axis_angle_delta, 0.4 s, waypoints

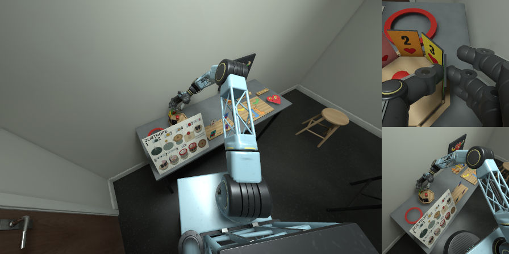R 799 225 131, -28 76 -59, 94 34 -1, 0, tips 0 -12 176, 30 24 178, 0 9 177, -30 24 178. Camera 13 193 918, 59 -8 -81, -14 -99 0

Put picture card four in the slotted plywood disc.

position: -0.2 0.2 0.0; rotation: 0.01 -0.06 1.00 2.0; thumb: 0.0 1.1 -0.5; index: 0.0 0.0 0.0; middle: 0.0 -1.6 -0.8; ring: 0.0 0.1 0.0
